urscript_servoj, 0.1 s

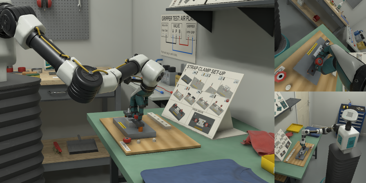R joints 8 52 96 83 -82 -57, 412 -394 92, -1 0 -100, 45 89 -1, 23, tips 15 28 125, 24 66 126, 6 66 126, -10 40 61, -20 39 55. Torso joints 437. Base. Camera -740 -1287 481, 77 60 -19, 61 -79 0
servoj([0.1330, 0.8993, 1.6809, 1.4499, -1.4231, -0.9963])
rq_move(193)
set_thumb([0.015, 0.028, 0.125])
set_index([0.024, 0.066, 0.126])
set_middle([0.006, 0.066, 0.126])
set_ring([-0.010, 0.040, 0.061])
set_little([-0.020, 0.039, 0.055])
set_torso([0.437])
set_base([0.000, 0.000, 0.0000])

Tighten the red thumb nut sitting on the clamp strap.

servoj([-0.0754, 1.0098, 1.8565, 1.3184, -1.0791, -0.5343])
rq_move(232)
set_thumb([0.016, 0.039, 0.122])
set_index([0.023, 0.060, 0.124])
set_middle([0.006, 0.060, 0.123])
set_ring([-0.010, 0.040, 0.059])
set_little([-0.020, 0.039, 0.053])
set_base([0.000, 0.000, 0.0002])
